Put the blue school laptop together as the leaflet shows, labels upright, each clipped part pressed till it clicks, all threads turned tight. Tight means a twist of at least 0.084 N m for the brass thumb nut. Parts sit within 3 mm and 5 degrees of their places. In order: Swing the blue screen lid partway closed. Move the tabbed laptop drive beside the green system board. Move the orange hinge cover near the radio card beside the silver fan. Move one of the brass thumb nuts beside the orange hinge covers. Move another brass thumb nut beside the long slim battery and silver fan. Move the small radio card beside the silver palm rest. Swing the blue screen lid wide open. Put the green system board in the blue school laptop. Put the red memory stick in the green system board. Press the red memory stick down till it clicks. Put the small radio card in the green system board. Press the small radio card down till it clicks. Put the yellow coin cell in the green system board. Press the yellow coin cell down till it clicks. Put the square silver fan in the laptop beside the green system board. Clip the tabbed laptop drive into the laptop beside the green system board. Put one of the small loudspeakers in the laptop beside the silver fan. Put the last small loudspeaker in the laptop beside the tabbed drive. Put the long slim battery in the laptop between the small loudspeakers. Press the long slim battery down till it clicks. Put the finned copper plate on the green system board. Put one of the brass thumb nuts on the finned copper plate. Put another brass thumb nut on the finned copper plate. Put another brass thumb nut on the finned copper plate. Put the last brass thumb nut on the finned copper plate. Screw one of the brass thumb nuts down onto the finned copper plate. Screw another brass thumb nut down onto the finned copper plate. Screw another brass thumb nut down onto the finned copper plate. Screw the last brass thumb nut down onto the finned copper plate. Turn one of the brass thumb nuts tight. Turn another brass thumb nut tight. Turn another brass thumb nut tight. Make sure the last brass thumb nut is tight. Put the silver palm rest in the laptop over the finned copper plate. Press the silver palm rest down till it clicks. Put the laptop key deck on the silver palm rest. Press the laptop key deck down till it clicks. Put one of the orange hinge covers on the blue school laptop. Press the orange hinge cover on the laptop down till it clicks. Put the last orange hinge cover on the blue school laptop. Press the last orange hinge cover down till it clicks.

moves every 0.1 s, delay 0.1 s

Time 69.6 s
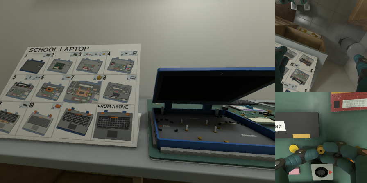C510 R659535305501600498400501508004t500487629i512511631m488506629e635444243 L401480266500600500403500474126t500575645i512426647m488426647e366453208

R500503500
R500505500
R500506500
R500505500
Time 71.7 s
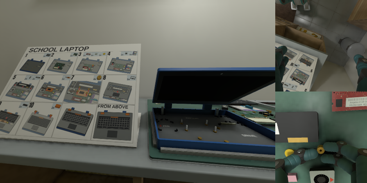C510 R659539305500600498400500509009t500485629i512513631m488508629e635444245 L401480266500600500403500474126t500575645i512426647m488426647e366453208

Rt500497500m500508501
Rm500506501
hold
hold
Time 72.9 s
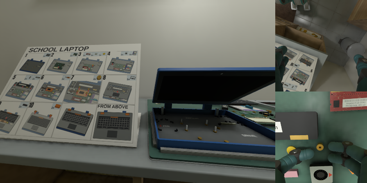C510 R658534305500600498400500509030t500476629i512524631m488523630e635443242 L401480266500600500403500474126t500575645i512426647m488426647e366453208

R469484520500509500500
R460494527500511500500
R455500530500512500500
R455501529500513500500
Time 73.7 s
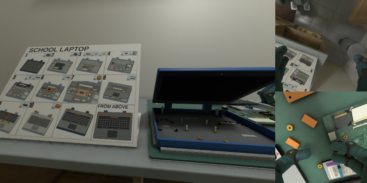C510 R623528326501600498409502541035t500473629i512526631m488525630e633446259 L401480266500600500403500474126t500575645i512426647m488426647e366453208

R455500530501513500500
R454500529501513500500
R455501529500512500500
R455501529501512501500
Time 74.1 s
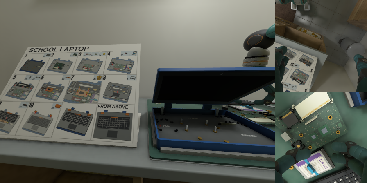C510 R603528339501600498419502558035t500473629i512526631m488525630e628452275 L401480266500600500403500474126t500575645i512426647m488426647e366453208

R454500529501513500500e479508535
R454500528500513500500
R454499528501513500500
R454501526501513500500
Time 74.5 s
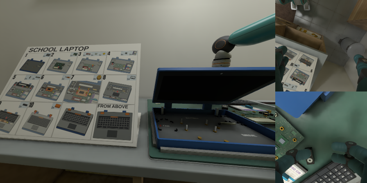C510 R583528351501600498431502573035t500473629i512526631m488525630e617456290 L401479266500600500403500474126t500575645i512426647m488426647e366453208

R452501523501512500500
R450500521501512500500
R449500518501513500500e464505528
R448500515501513500500e463504525
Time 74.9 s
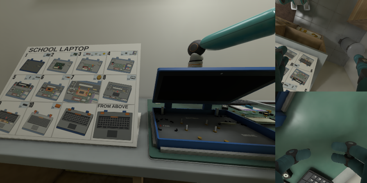C510 R561528361501600499447501584035t500473629i512526631m488525630e602459303 L401479266500600500403500474126t500575645i512426647m488426647e366453208

R448500513501512500500e462504522
R449501512501512500500e460504520
R451501511500512500500e459504517
R456502509500511500500e461504514
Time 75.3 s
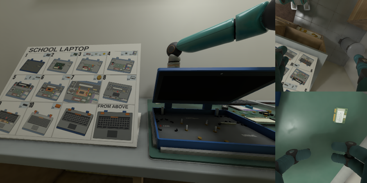C510 R539528367501600499464501593035t500473629i512526631m488525630e584461312 L401480266500600500403500474126t500575645i512426647m488426647e366453208

R470507507501507500500
R485511504501503500500
R496509501
hold
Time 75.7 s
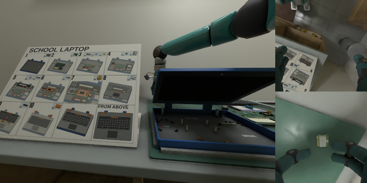C510 R528532369502600499472501596035t500473629i512526631m488525630e576464314 L401480266500600500403500474126t500575645i512426647m488426647e366453208

R500500500
hold
R500501500
R499504500
R497508501500501501500
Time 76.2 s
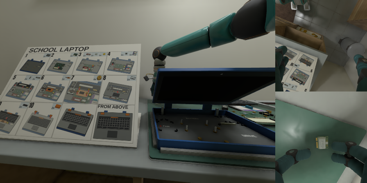C510 R527532369501600499472501596035t500473629i512526631m488525630e576464314 L401480266500600500403500474126t500575645i512426647m488426647e366453207

R497510502
R497509502
R498505501
hold
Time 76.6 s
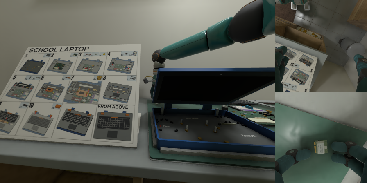C510 R526536369501600499473501596035t500473629i512526631m488525630e575466315 L401480266500600500403500474126t500575645i512426647m488426647e366453207

hold
hold
R500502500
R500504500
R501505500
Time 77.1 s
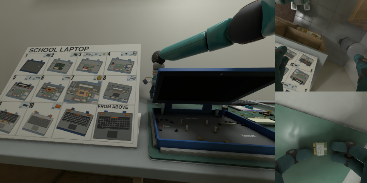C510 R526537369501600499473501596035t500473629i512526631m488525630e575467315 L401480266500600500403500474126t500575645i512426647m488426647e366453207

R501505500
R500505500
R500505500
R500506500
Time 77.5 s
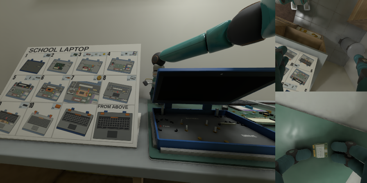C510 R526539370500600499473501596035t500473629i512525630m488525630e575468315 L401480266500600500403500474126t500575645i512426647m488426647e366453208

R500500500m500500501
hold
R500500500
hold
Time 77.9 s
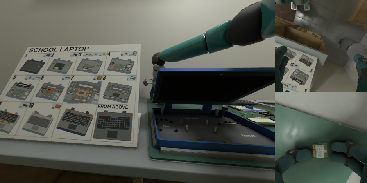C510 R526538370500600499473501596035t500473629i512525630m488525631e575468315 L401480266500600500403500474126t500575645i512426647m488426647e366453208

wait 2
Rt500505500i500495500m500495500
hold
Ri500495500m500495500
Rt500503500i500495500m500495500
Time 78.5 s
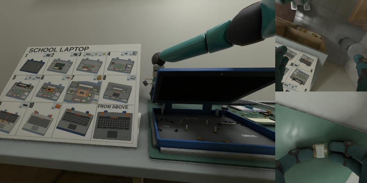C510 R526538370501600499473501596026t500478629i512521630m488521631e575468315 L401480266500600500403500474126t500575645i512426647m488426647e366453207

Ri500495500m500495500
Rt500502500i500495500m500495500
Rt500503500i500495500m500495500
Rt500499500i500499500m500499500
Rt500502498i500498498m500498498
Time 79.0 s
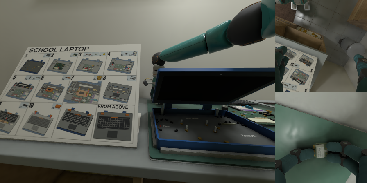C510 R526538370501600499473501596021t500479630i512517631m488517631e575467315 L401480266500600500403500474126t500575645i512426647m488426647e366453208

R500502499
R500502500t500504499i500497499m500497499
R500502500t500504499
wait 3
R500503500
hold
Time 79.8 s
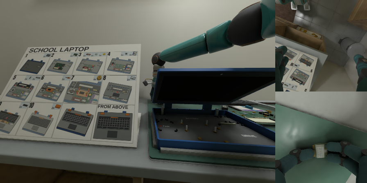C510 R526538370500600499473501596021t500479629i512517631m488517631e575468315 L401480266500600500403500474126t500575645i512426647m488426647e366453208

hold
R500492500
R503484499
R512477497500501500500
R524477493500502500500
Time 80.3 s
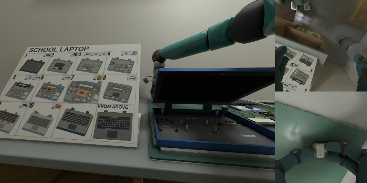C510 R529533369501600499474501596021t500479630i512517631m488517631e578465314 L401480266500600500403500474126t500575645i512426647m488426647e366453207

R537484490500504500500
R548494487500504500500
R552500486500504500500e543492480
R553500486500505500500e540491478
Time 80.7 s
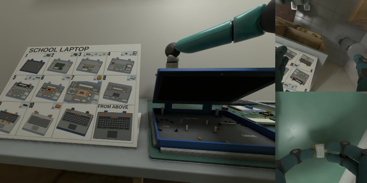C510 R548529364501600500479500598021t500479630i512517631m488517631e595461307 L401480266500600500403500474126t500575645i512426647m488426647e366453207

R553500485499505500500e537494477
R552500485499504500500e535493474
R552499485500504500500
R553500485499505500500
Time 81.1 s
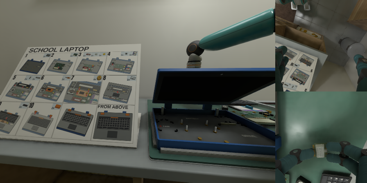C510 R571529358500600500486500599021t500479630i512517631m488517631e611458296 L401480266500600501403500474126t500575645i512426647m488426647e366453207

R553501485499505500500
R552499486500504500500
R552499486500504500500
R553500485500505500500
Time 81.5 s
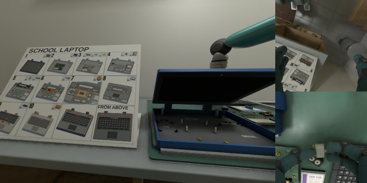C510 R594529352500600500493500600021t500479630i512517631m488517631e622455284 L401480266500600500403500474126t500575645i512426647m488426647e366453207

R553500485499505500500
R553500485499504499500
R552500486500504499500
R553499485500505500500
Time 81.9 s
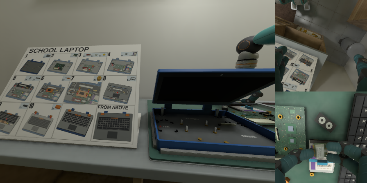C510 R617529345500600499500501600021t500479630i512517631m488517631e628453274 L401480266500600500403500474126t500575645i512426647m488426647e366453207

R553499485500505500500
R551501485500504499500
R546506487500504499500
R540512489500503500500
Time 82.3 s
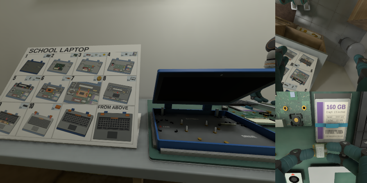C510 R639530340500600499507501600021t500479630i512517631m488517631e630451269 L401480266500600500403500474126t500575645i512426647m488426647e366453207

R525516493500502500500
R510517497
R502511500
hold
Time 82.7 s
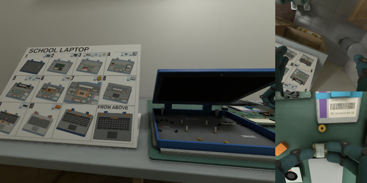C510 R646536338500600499509501600021t500479630i512517631m488517631e630453270 L401480266500600500403500474126t500575645i512426647m488426647e366453207

hold
hold
R499501500
R499504500
R500506500
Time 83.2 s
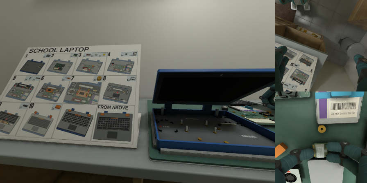C510 R646537338500600499509501600021t500479630i512517631m488517631e630453270 L401480266500600500403500474126t500575645i512426647m488426647e366453207

R500506500
R500505500501500500500
R500505500
R500505500
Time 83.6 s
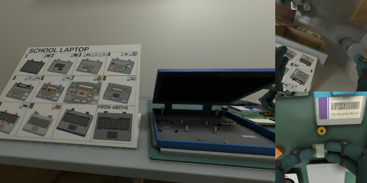C510 R646539338500600500509500600021t500479630i512517631m488517631e630454270 L401480266500600500403500474126t500575645i512426647m488426647e366453207

R500500500
hold
hold
hold
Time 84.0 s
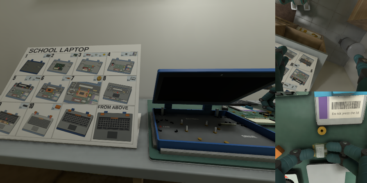C510 R646539338500600500509500600021t500479630i512517631m488517631e630454270 L401480266500600500403500474126t500575645i512426647m488426647e366453207

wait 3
Rt500502499i500499499m500498499
Rt500499500i500501500m500501500
Rt500498500i500502500m500502500
Rt500496500i500504500m500504500
Rt500493500i500508500m500509500
hold
Rm500505500
Rt500499500
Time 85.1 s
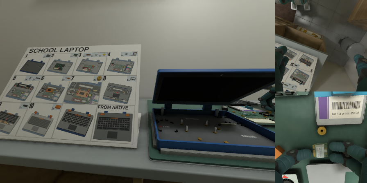C510 R646539338500600500509500600035t500473630i512524631m488524631e630454270 L401480266500600500403500474126t500575645i512426647m488426647e366453207

hold
Rt500501500
hold
Rt500501500
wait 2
R499500501
R497500503500499500500 B500500497
R493500506500498500500 B500500494
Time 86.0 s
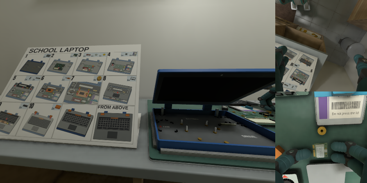C510 R645539338500600500509500600035t500473629i512525631m488525631e630454270 L401480266500600500403500474126t500575645i512426647m488426647e366453208

R490500510500498500500 B500499490
R486501513500498500500 B500499487
R484501515500497500500 B500499484
R481500517500496500500 B499500482
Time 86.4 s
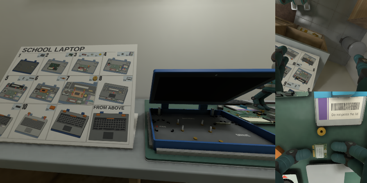C510 R640539343500600500505500600035t500473629i512525631m488525631e629456273 L401480266500600500403500474126t500575645i512426647m488426647e366453208

R479501518500496500500 B499499480
R478501518500496500500 B500499479
R478501519500496500500 B500499479
R478501518499496500500 B500499479
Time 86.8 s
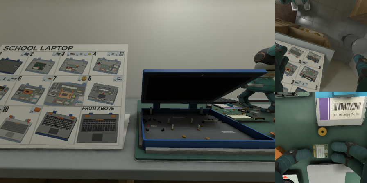C510 R631539351500600500499500600035t500473629i512525630m488525631e626459279 L401480266500600500403500474126t500575645i512426647m488426647e366453209

R479501516500496500500i500501500 B499499480
R481501514500497500500m500501500 B499499482
R484501512500497500500 B500500485
R488501510 B500500488
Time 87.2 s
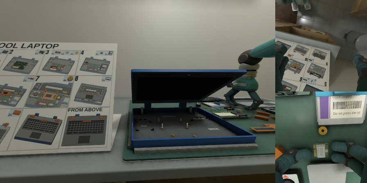C510 R623539357500600500494500600035t500473630i512526630m488526631e623461285 L401480266500600500403500474126t500575645i512426647m488426647e366453207

R491501507500499500500 B500500491
R495501503500499500500 B500500495
R499501501i500501501
hold
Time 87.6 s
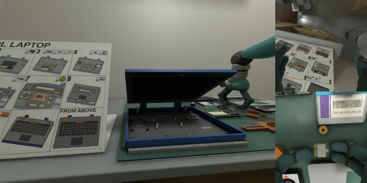C510 R619539360500600500491500600035t500473629i512526630m488526630e621462287 L401480266500600500403500474126t500575645i512426647m488426647e366453207

hold
R500500500
hold
Ri500500501
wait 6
R500493500t500498500i500503500m500502500 L503494502t500497500i500503500m500503500e500500506
R499484499t500495500i500507500m500505500 L509491506501500500500t500489500i500511500m500511500e501499513
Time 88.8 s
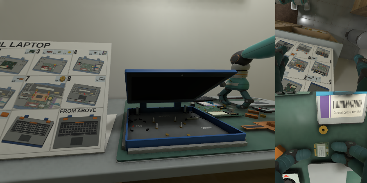C510 R619539360500600500491500600036t500473629i512526631m488526631e621462287 L401480266500600500403500474126t500575645i512426647m488426647e366453208

R495475497i500506500 L521500513502501500500t500488500i500512500m500512500e502500521
R488471493i500503500 L533513520503502500500t500490500i500511500m500511500e504500529
R478470487 L539519525504502501500t500493500i500511500m500511500e506502536
R470473481 L541520526505502501500t500494500i500511500m500511500e508506540
